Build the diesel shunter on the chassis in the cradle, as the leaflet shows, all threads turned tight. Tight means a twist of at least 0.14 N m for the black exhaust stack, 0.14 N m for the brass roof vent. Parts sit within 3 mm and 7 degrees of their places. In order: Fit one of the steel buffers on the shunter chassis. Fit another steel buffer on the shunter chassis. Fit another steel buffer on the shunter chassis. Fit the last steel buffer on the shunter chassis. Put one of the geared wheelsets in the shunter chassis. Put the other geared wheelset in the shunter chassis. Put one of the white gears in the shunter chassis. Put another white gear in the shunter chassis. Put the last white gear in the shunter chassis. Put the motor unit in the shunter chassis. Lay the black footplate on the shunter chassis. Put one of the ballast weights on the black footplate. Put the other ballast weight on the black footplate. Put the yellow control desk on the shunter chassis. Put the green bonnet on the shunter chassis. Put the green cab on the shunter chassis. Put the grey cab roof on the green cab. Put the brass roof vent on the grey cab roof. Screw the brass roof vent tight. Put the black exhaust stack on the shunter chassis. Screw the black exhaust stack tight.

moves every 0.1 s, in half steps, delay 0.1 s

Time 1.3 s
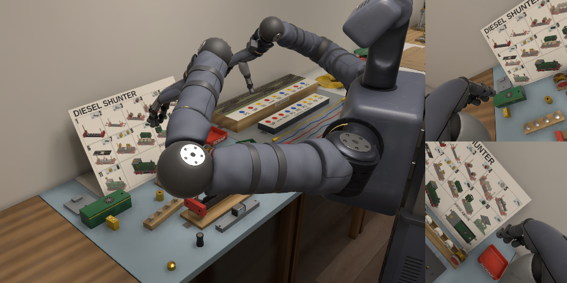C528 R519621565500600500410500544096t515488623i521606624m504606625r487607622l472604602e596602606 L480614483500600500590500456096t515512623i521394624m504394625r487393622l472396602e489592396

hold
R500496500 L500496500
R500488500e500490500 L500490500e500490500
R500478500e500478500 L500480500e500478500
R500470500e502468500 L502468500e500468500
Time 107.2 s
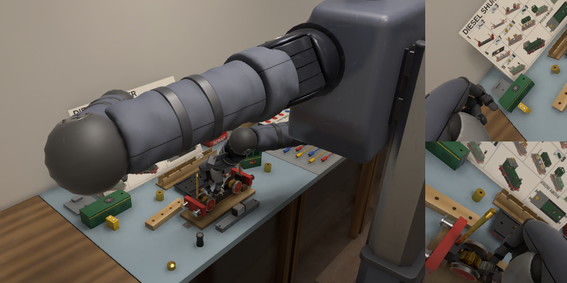C528 R501678501503600497428504569002t515533624i516556625m506545563r490542556l478542551e591631519 L447628455500600500548500412034t515487625i515420625m506456574r490460566l479461559e465560355

hold
Rt500507498i501494498r499501500
Rt500502499i500498499r500501500
Rt500499500i500501500r500499500
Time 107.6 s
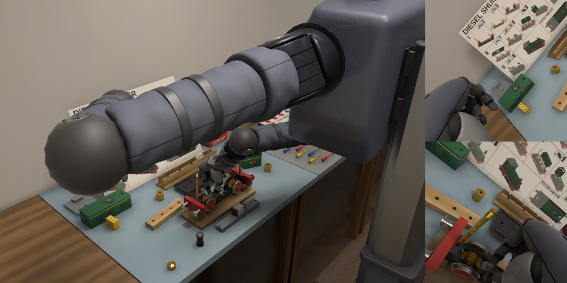C528 R501678501503600497428504569002t515533624i516556625m506545563r490542556l478542551e591631519 L447628455500600500548500412034t515487625i515420625m506456574r490460566l479461559e465560355

Rt500498500i500502500r500499500
Rt500497500i499503500
Rt500496500i499504500
Rt500495500i499508500m500500502r500499502l500499503
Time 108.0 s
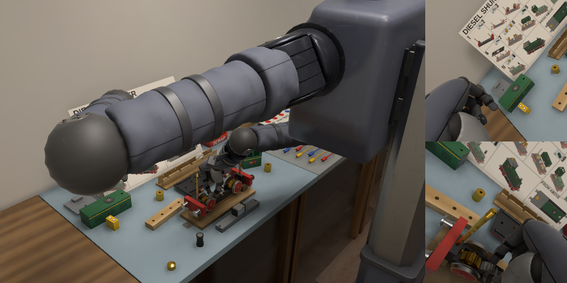C528 R501678501503600497428504569006t515530624i516558625m506545563r490542556l478542551e591631519 L447628455500600500548500412034t515487625i515420625m506456574r490460566l479461559e465560355

Rt500498500m500499507r500499506
Rm500499505l501498506
Rl500499503
R500496500m500499504r500500502
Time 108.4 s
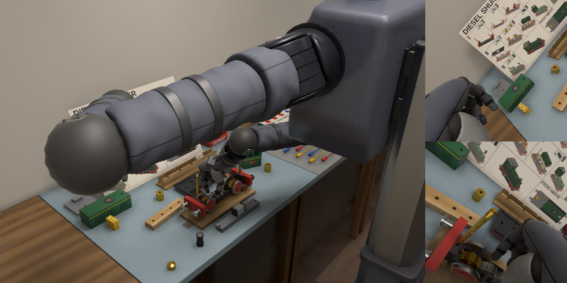C528 R501678501503600497428504569012t515527624i515566625m507544569r490540561l479540555e591631519 L447628455500600500548500412034t515487625i515420625m506456574r490460566l479461559e465560355

R502480500r500500502l500500502
R500464504r500500502
R495458524502500498500m500500502r500500502
R491458547504500496500t500499500i500501500m500501502r500500502l500500502e484484532
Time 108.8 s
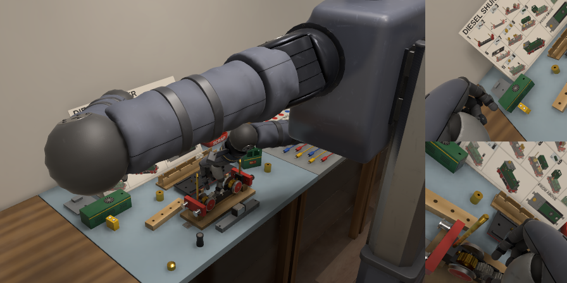C528 R500672502503600497428504569012t515528624i515566625m507542572r490540564l478540558e590630521 L447628455500600500548500412034t515487625i515420625m506456574r490460566l479461559e465560355

R486472573507500495500r500500502e485478543
R481490596509498495500e489476545
R480496604509498495500l501500501e491474545
R482494605509498495500
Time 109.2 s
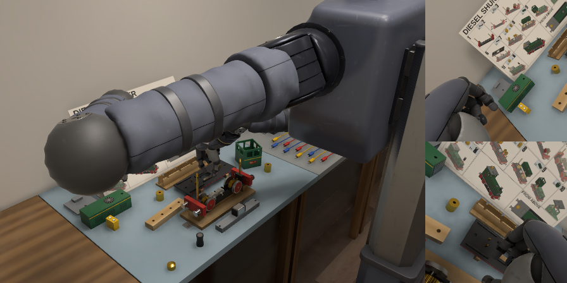C528 R497667520506600503428503569014t515527624i515567626m507543574r490540566l478540559e588625531 L447628455500600500548500412034t515487625i515420625m506456574r490460566l479461559e465560355

R482494603509498495500
R482496603509498495500
R482498601509498495500
R484500601509500495500
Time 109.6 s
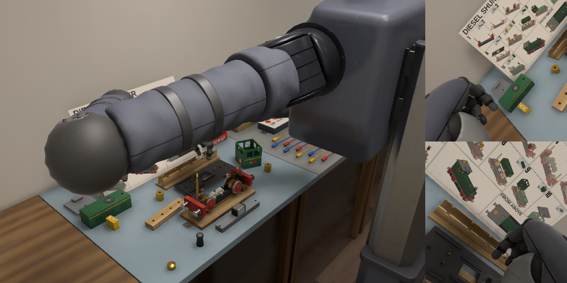C528 R493666543511599509427502568014t515527624i515567626m507543574r490540566l479540560e585619539 L447628455500600500548500412034t515487625i515420625m506456574r490460566l479461559e465560355

R487502597509500495500i500499500
R488504583508498497500e485476524
R493520547e490486513
R498532516502500500500
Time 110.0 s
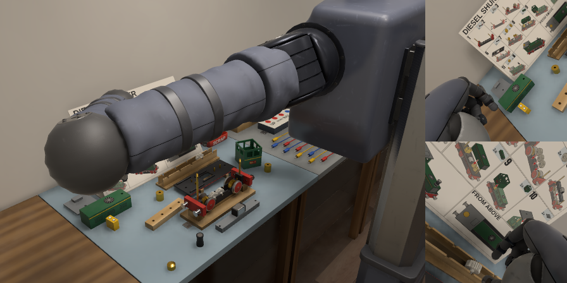C528 R490667563514598515426500568013t515527624i515567626m507543574r490540566l479540560e582614543 L447628455500600500548500412034t515487625i515420625m506456574r490460566l479461559e465560355

R500522500
R500506498
hold
hold
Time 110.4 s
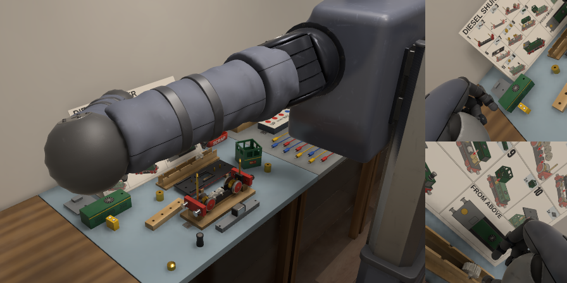C528 R490671563514598515426500568013t515527624i515567626m507543574r490540566l479540560e582615542 L447628455500600500548500412034t515487625i515420625m506456574r490460566l479461559e465560355

R502518498
R504534496
R502540496
R500536498
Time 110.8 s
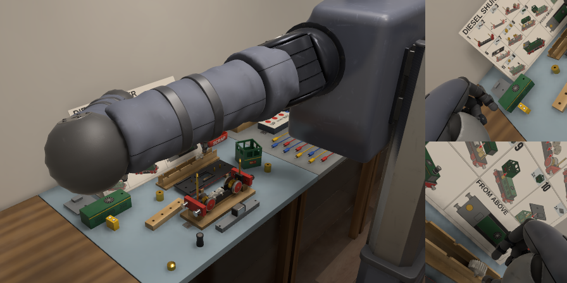C528 R490677563514598515426500568013t515527624i515567626m507543574r490540566l479540560e582616540 L447628455500600500548500412034t515487625i515420625m506456574r490460566l479461559e465560355

R500522500
hold
hold
Rt500504500i500495500
hold
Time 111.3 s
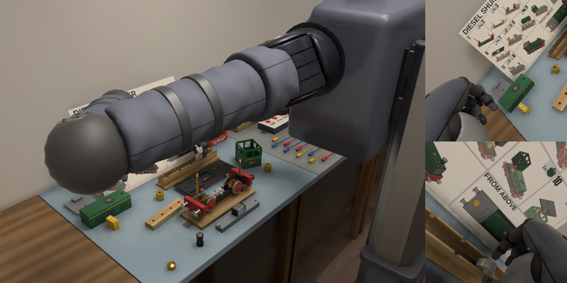C528 R490680563514598515426500568013t515527624i515567626m507543574r490540566l479540560e581617540 L447628455500600500548500412034t515487625i515420625m506456574r490460566l479461559e465560355

Rt500504500i500494500
Rt500504500i501494500
Rt500504500i501494500
Rt500504500i501494500
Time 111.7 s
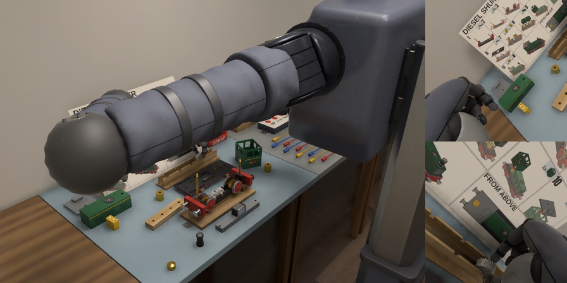C528 R490680563514598515426500568004t515532624i516559626m507543574r490540566l479540560e581617540 L447628455500600500548500412034t515487625i515420625m506456574r490460566l479461559e465560355

Rt500504500i500497500
Rt500503499i500495498
Rt501507498i501492497m500500498r500500497l500500498
Rt501508497i502490496m500500497
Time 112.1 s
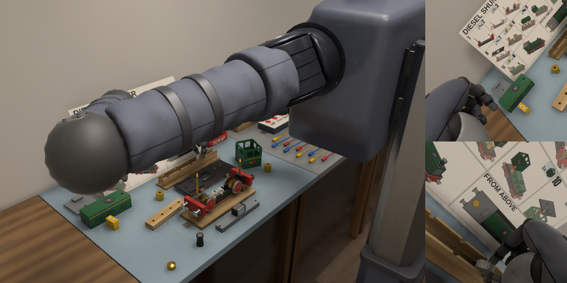C528 R490680563514598515426500568002t515533625i516557626m507543574r490540566l479540560e581617540 L447628455500600500548500412034t515487625i515420625m506456574r490460566l479461559e465560355

Rt501510497m500500497r500500497l501500497
Rm500500497r500500497
Rm500500497r500500497l501500498
Rm500500497r500500497l500500498
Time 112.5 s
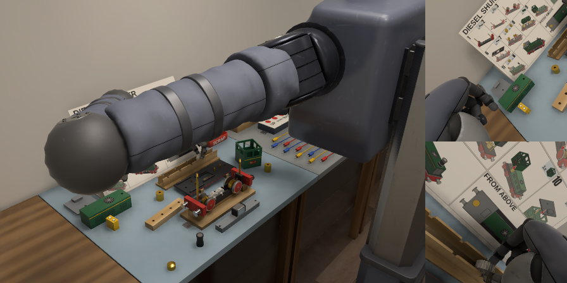C528 R490680563514598515426500568001t515534624i516556625m507543570r490540562l479540556e581617540 L447628455500600500548500412034t515487625i515420625m506456574r490460566l479461559e465560355

hold
R500498500m500500497r500500497l500500498
R500490500
R500480500m500500497r500501497l500501498
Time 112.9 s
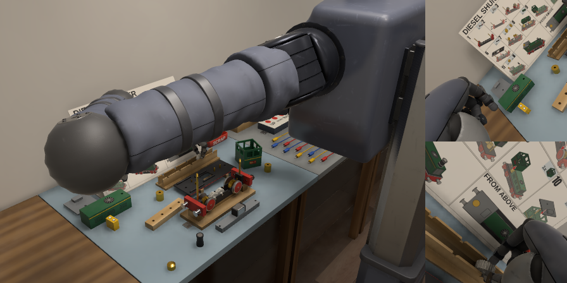C528 R490679563514598515426500568001t515534624i516556625m507544566r491540559l479540554e581617540 L447628455500600500548500412034t515487625i515420625m506456574r490460566l479461559e465560355

R502478500
R502478500m500501498l500501498
R500480500m500501498r499501499
R500480498
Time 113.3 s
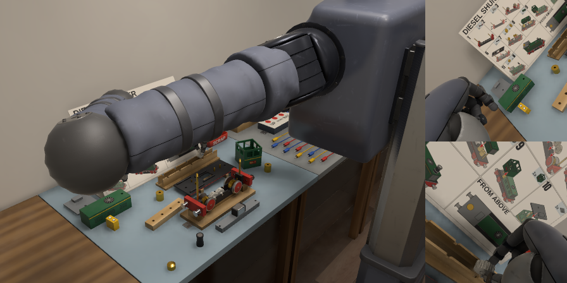C528 R490675563514598515426500568002t515534624i516556625m507545564r490541557l479541552e582616541 L447628455500600500548500412034t515487625i515420625m506456574r490460566l479461559e465560355

R502482496
R503484490r500502499l500501499
R506488483
R509490473
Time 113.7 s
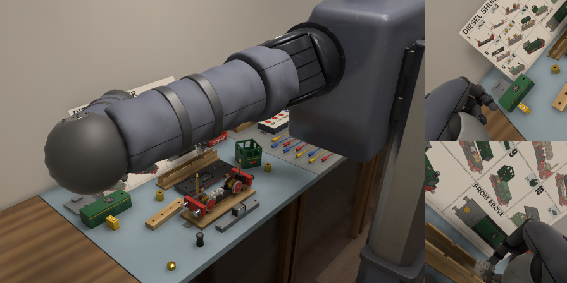C528 R491671561514598515426500568002t515534624i516556625m507545563r490543556l478542551e583616541 L447628455500600500548500412034t515487625i515420625m506456574r490460566l479461559e465560355

R517490458
R523490440e517512492
R529490423e519516488
R532488411500502500500e518520480
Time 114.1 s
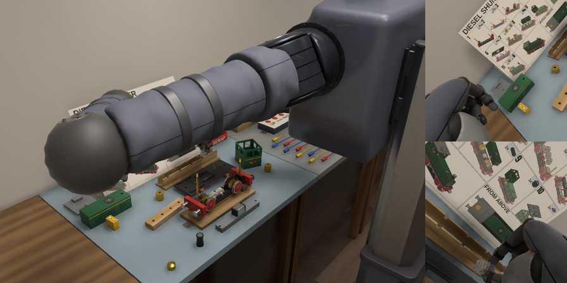C528 R496669548514598515426500568002t515534624i516556625m507545563r490543556l478542550e587619539 L447628455500600500548500412034t515487625i515420625m506456574r490460566l479461559e465560355

R535488405
R535488403
R535492405
R537496408
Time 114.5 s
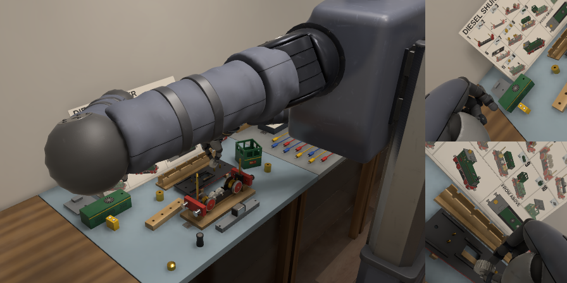C528 R504666527513598515427499568002t515534624i516556625m507545563r490543556l478542550e591624532 L447628455500600500548500412034t515487625i515420625m506456574r490460566l479461559e465560355

R538504416e510518469
R536512428
R523524456
R508532483
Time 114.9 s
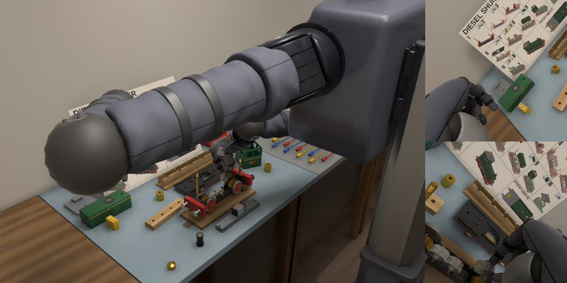C528 R511669512514598515427499568002t515534624i516556625m507545563r490543556l478542550e594628526 L447628455500600500548500412034t515487625i515420625m506456574r490460566l479461559e465560355

R502522498498500498500
hold
hold
R500500500
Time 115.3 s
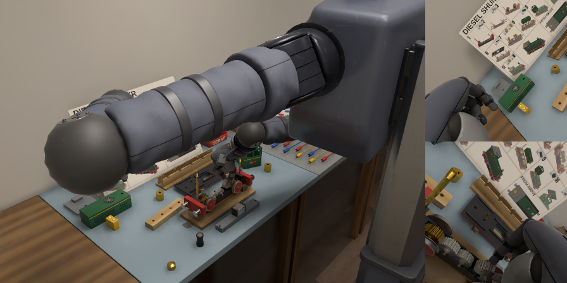C528 R511672512515598515427501568002t515534624i516556625m507545563r490543556l478542550e594628526 L447628455500600500548500412034t515487625i515420625m506456574r490460566l479461559e465560355

R500500500500502500500
R498500502498506498500t502509498i501492498
R498502504496510496500
R500508504
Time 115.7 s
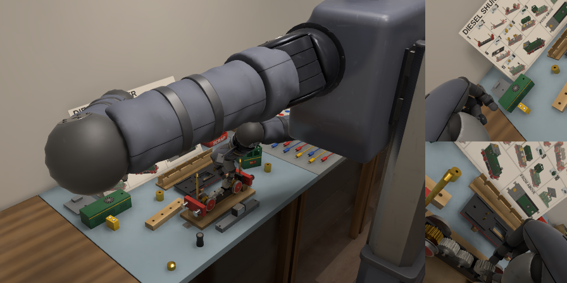C528 R511672512517598513430503571002t515534624i516557626m507545563r490543556l478542550e593629524 L447628455500600500548500412034t515487625i515420625m506456574r490460566l479461559e465560355

R500514502
R500516500
R500516500
R500516500
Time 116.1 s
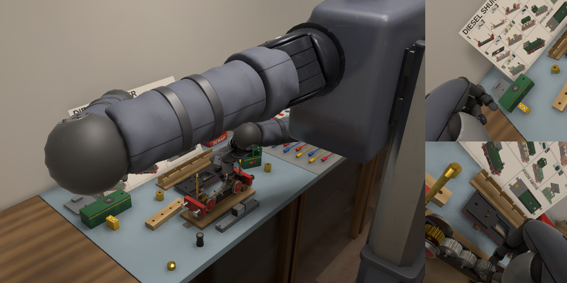C528 R511675512517598512431503572001t516534624i516557626m507545563r490543556l478542550e593629524 L447628455500600500548500412034t515487625i515420625m506456574r490460566l479461559e465560355

R500514500
hold
hold
hold
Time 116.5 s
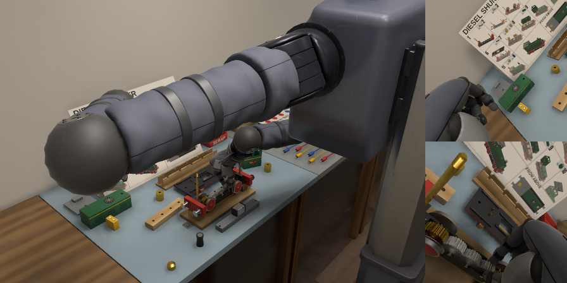C528 R511677512517598512430503572002t516534625i516556626m507545563r490543556l478542550e594629523 L447628455500600500548500412034t515487625i515420625m506456574r490460566l479461559e465560355

Rt501507498i501493498
Rt500502499i500498499
Rt500499500i500501500
Rt500498500i500502500
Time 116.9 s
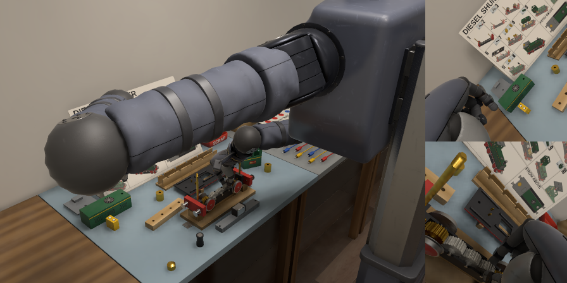C528 R511677512517598512430503572003t515533625i516557626m507545563r490543556l478542550e594629523 L447628455500600500548500412034t515487625i515420625m506456574r490460566l479461559e465560355

Rt500497500i500503500
Rt500496500i499504500
Rt500494500i499508500m500501503r500498504l500498504
Rt500497500m500499504l500499503
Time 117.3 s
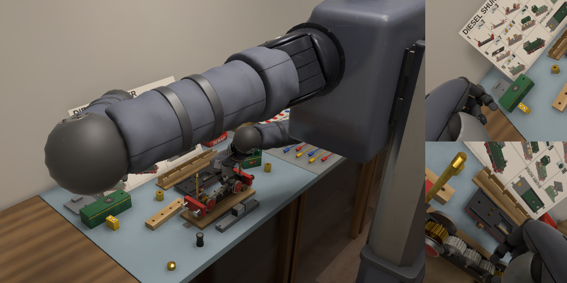C528 R511677512517598512430503572010t515528625i516562626m507545564r490543556l478541551e594629523 L447628455500600500548500412034t515487625i515420625m506456574r490460566l479461559e465560355

Rt500499500m499499508r500498507l501498506
Rr500500504l501499502
R500498500m500501504r500500502l500500502
R500484500i500499499m500500502r500500502l500500502
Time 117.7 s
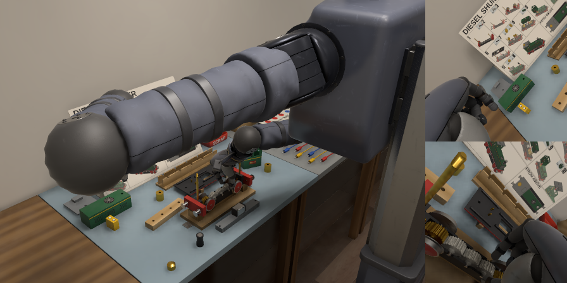C528 R511677512517598512430503572013t515527625i515567626m506544571r490541562l478540556e594629523 L447628455500600500548500412034t515487625i515420625m506456574r490460566l479461559e465560355

R500468498m500500502
R502468482498500502500r500500502e496498504
R504476464498500504500m500500502r500500502l500500502
R505492460498500504500
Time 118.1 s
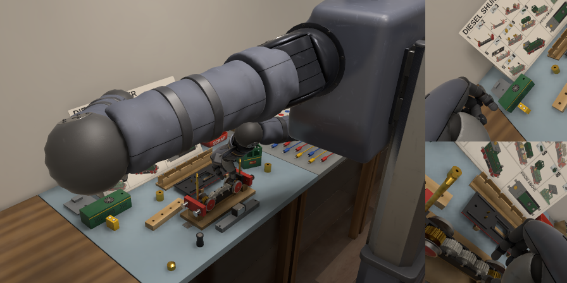C528 R511671508515598511430503572012t515527625i515566625m506544573r490541565l478539558e593629523 L447628455500600500548500412034t515487625i515420625m506456574r490460566l479461559e465560355

R504508464498498504500r500499501
R503508478r500499501l501500501
hold
R500500500
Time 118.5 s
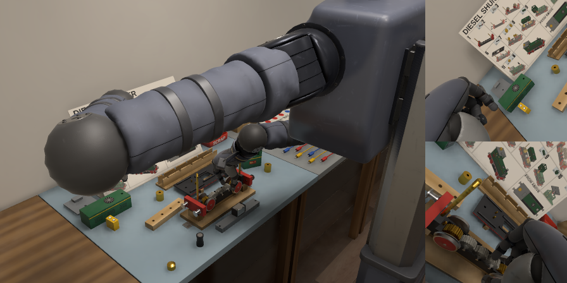C528 R512672503514598511430502571012t515527625i515566625m506544574r490540566l479539560e593630521 L447628455500600500548500412034t515487625i515420625m506456574r490460566l479461559e465560355

hold
hold
Rt500496501i500506502m500500505
R500500500t499484502i500515502m499504521
Rt500471501i502529501m498525543
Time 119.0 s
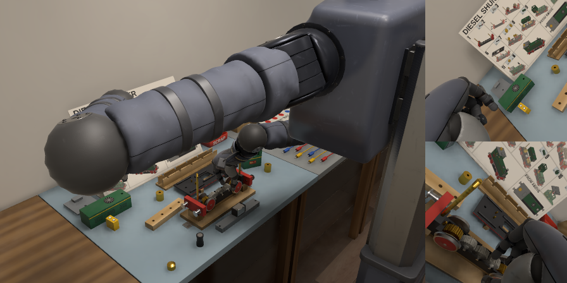C528 R512672503514598511430502571021t515522626i515572627m506543581r490540566l479539560e593630521 L447628455500600500548500412034t515487625i515420625m506456574r490460566l479461559e465560355

Rt500469498i506532498m497553544
Rt501475496i506524497m501557528
Ri506512498m502535508
Rm502517500
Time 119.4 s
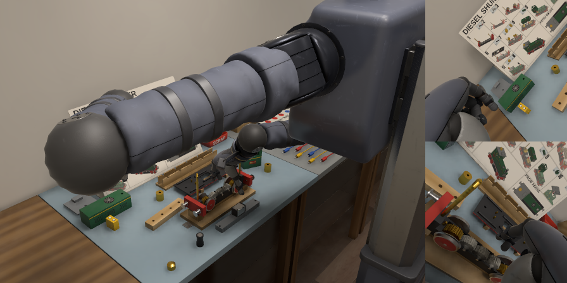C528 R512672503514598510430502571096t515490623i522604625m505600626r490540566l479539560e593630521 L447628455500600500548500412034t515487625i515420625m506456574r490460566l479461559e465560355

hold
Ri501501500
hold
hold
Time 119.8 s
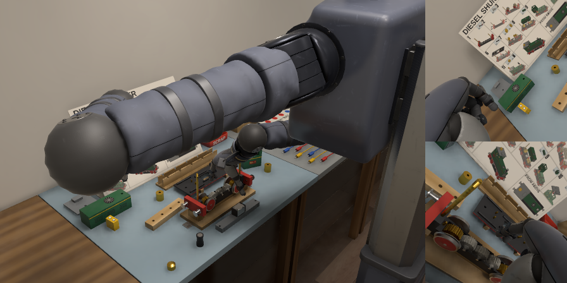C528 R512672503514598510430502571096t516487623i524607624m506606626r490540566l479539560e593630521 L447628455500600500548500412034t515487625i515420625m506456574r490460566l479461559e465560355

hold
R507496491498500504500t499509502i500496502m500496500
R516492480495498507500t499517501i500488501m500488499
R526492467491496511500i500488501m500489500
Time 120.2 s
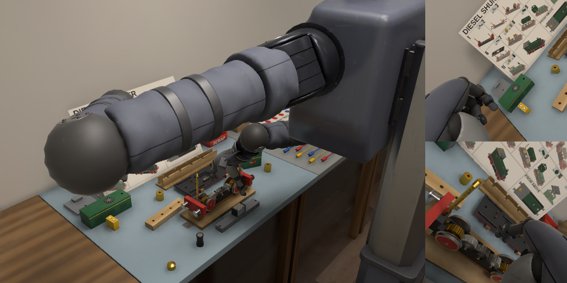C528 R513671501511599509429502571090t515496625i524600626m506602625r490540566l479539560e596631520 L447628455500600500548500412034t515487625i515420625m506456574r490460566l479461559e465560355

R533496455488496515500t500511500i500489500m501488500
R533506455488496515500t500512500i500489500m501488500e545502497
R528516463491498511500t500515500i500489500m500488500
R514524480495498506500t500513500i500489500m500488500
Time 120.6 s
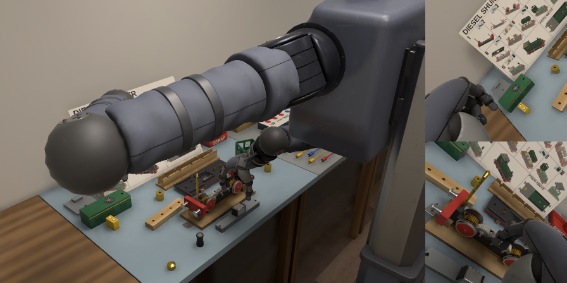C528 R520672492501600501427500569058t515513624i524585626m507586625r490540566l479539560e605631519 L447628455500600500548500412034t515487625i515420625m506456574r490460566l479461559e465560355

R505528494t500509500i500489500m500488500
R500518500t500502500i500494500m500490500
Rt500502500i500494500m500495500
Ri500498500m500499500
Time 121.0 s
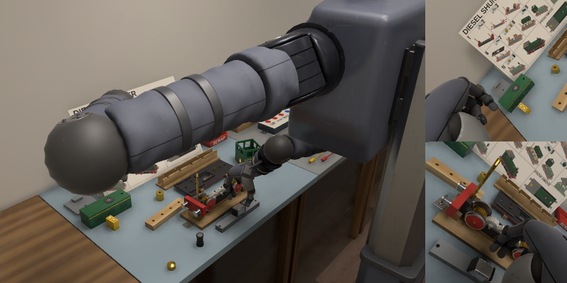C528 R520676491500600500427500568039t515520624i524575626m506573625r490540566l479539560e606632519 L447628455500600500548500412034t515487625i515420625m506456574r490460566l479461559e465560355

Rt501506499i500495499m500498499r500501498l500500498
R500502502t500501500i500498500m500499500r500501500l500499500
R500510502i500499500
R500520502r500500501l500500501
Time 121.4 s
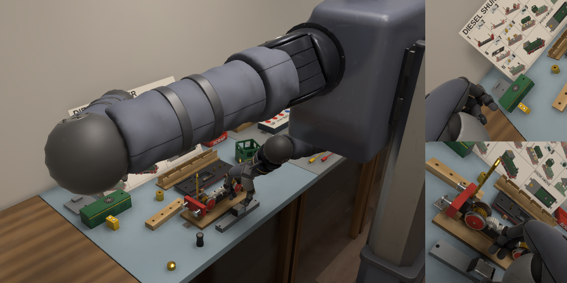C528 R520677491500600500427500568034t515523624i524572625m506572625r490541566l479539560e606632519 L447628455500600500548500412034t515487625i515420625m506456574r490460566l479461559e465560355

R500526502
R498530500
R500528500
R500522500
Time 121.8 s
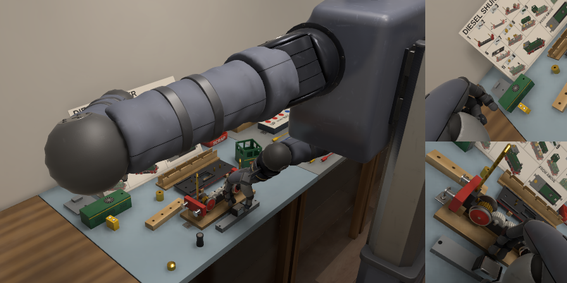C528 R520683491500600500427500568035t515522624i524572625m506573625r490541566l479539560e607632518 L447628455500600500548500412034t515487625i515420625m506456574r490460566l479461559e465560355

R502514500
hold
hold
Rt500505500i500495500m500496500
Rm500495500
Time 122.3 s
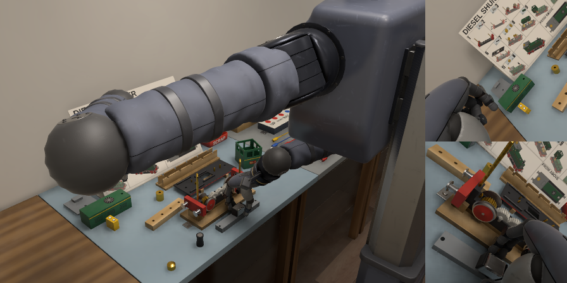C528 R520685491500600500427500568035t515522624i524572625m506572625r490541566l479539560e607632517 L447628455500600500548500412034t515487625i515420625m506456574r490460566l479461559e465560355

Rt500505500i500495500m500495500
Rt500505500i500494500m500495500
Rt500504500i500495500m500495500
Rt500504500i500499500m500495500
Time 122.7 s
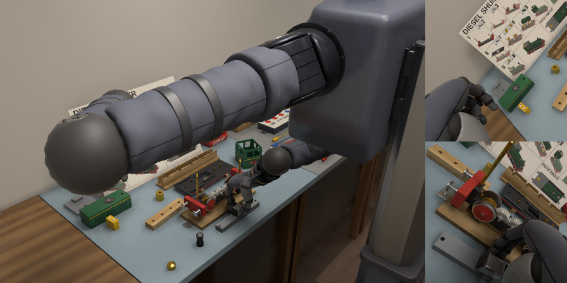C528 R520685491500600500427500568023t515528625i524565626m506566625r490541566l479539560e607632517 L447628455500600500548500412034t515487625i515420625m506456574r490460566l479461559e465560355

Rt500501500i500498500m500499500
R500500500t501509497i499494498m500497498r500500499l500500499
Rt501517495i499490497m499493497r500500497l500500497
Rt502522492i498488496m499490496l501500497
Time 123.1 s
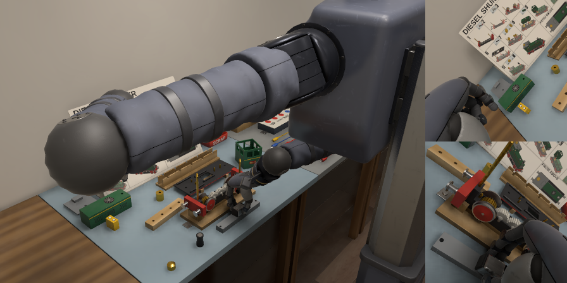C528 R520685491500600500427500568020t515529624i524563625m506564625r490541565l479539559e607632517 L447628455500600500548500412034t515487625i515420625m506456574r490460566l479461559e465560355

Rr500500497
Rt502522493r500500497l501501497
Rt502521493
Rr500500497l500500498
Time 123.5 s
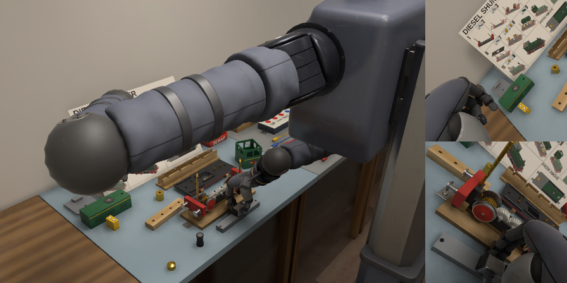C528 R520685491500600500427500568019t515530624i524563625m506564625r490541561l479540555e607632517 L447628455500600500548500412034t515487625i515420625m506456574r490460566l479461559e465560355

Rr500500497l500500498
R500496500
R500486500r499501497l500501498e497498508
R500472500e495496509
R498456504e495496509
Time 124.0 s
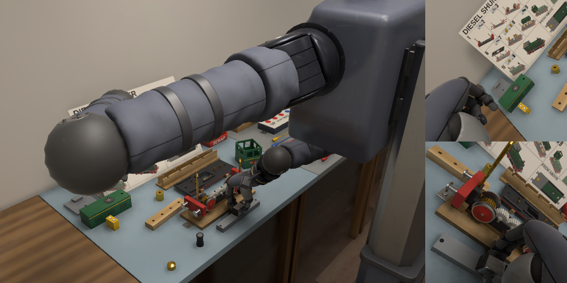C528 R520683491500600500427500568019t515530624i524563625m506564625r490541558l479540552e607632518 L447628455500600500548500412034t515487625i515420625m506456574r490460566l479461559e465560355

R493440509r500501499l500501499e491496511
R477430528e478494520
R460428548e465490528
R447438560e458486531
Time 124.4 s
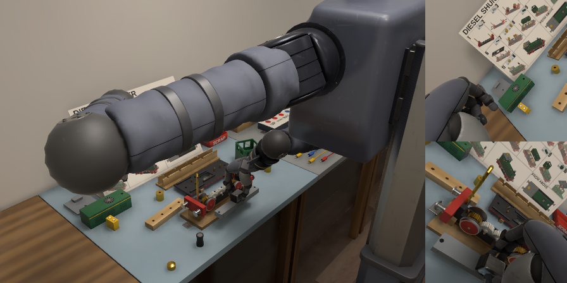C528 R516670496500600500427500568019t515530624i524563625m506564625r490542557l478542551e602630523 L447628455500600500548500412034t515487625i515420625m506456574r490460566l479461559e465560355

R445458558e459486527
R463492540e476492515
R484520516e496498504
R498520504e502500500
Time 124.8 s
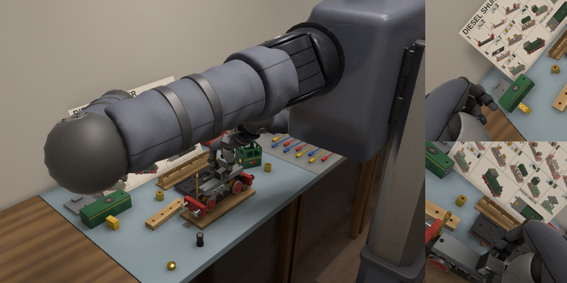C528 R507664506501600500427501568019t515530624i524563625m506564625r490542556l478542551e596628526 L447628455500600500548500412034t515487625i515420625m506456574r490460566l479461559e465560355

hold
hold
hold
R496502500506502503500
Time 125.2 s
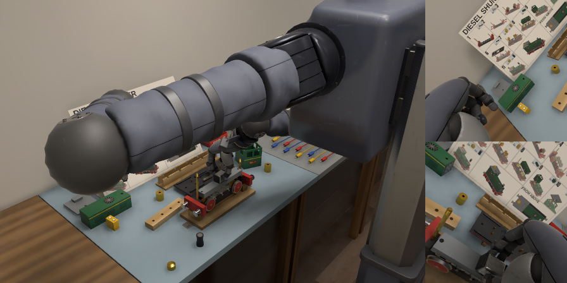C528 R507666506500600500427500568019t515530624i524563625m506564625r490542556l478542551e597628526 L447628455500600500548500412034t515487625i515420625m506456574r490460566l479461559e465560355

R494502499510502503500
hold
R498500500
R500510500
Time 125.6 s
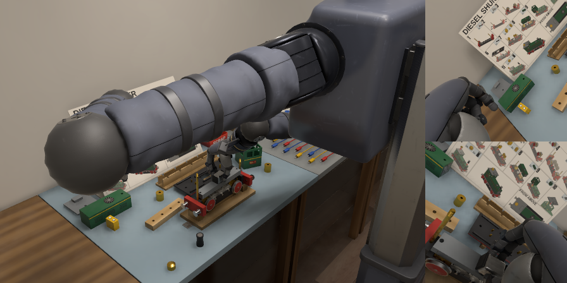C528 R506666506499600505428496569019t515530624i524563625m506564625r490542556l478542551e596629525 L447628455500600500548500412034t515487625i515420625m506456574r490460566l479461559e465560355

R500518500
R502520500
R500518500
R500516500502500500500
